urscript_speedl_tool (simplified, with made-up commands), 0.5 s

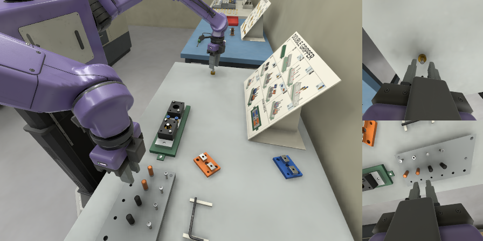R -118 349 202, 0 100 0, -27 0 -96, 19. L 183 416 910, 0 100 0, -69 0 -73, 32. Base. Camera 471, 0 68 73, 100 0 0

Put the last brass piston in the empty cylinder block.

right: speedl(in_tool([0.000, 0.000, 0.000, 0.00, 0.00, 0.00]), a=5)
right: rq_move(203)
left: speedl(in_tool([0.000, 0.000, 0.020, 0.00, 0.00, 0.00]), a=5)
left: rq_move(168)
set_base([0.000, 0.000, 0.000])
